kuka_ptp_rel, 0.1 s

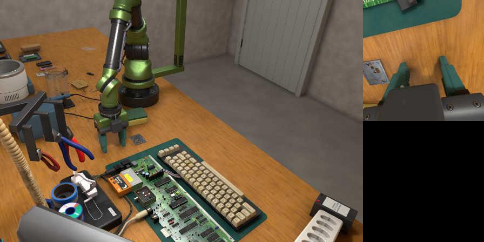R joints 33 26 -10 124 0 36 -60, 251 -230 13, 0 0 -100, 0 -100 0, 54. Camera 1039 -550 669, -67 50 -55, 57 82 5

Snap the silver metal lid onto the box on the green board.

PTP_REL {A1 -0.79, A2 -1.35, A3 -0.28, A4 0.40, A5 -0.73, A6 1.09, A7 0.58}
GRIP(58.0)
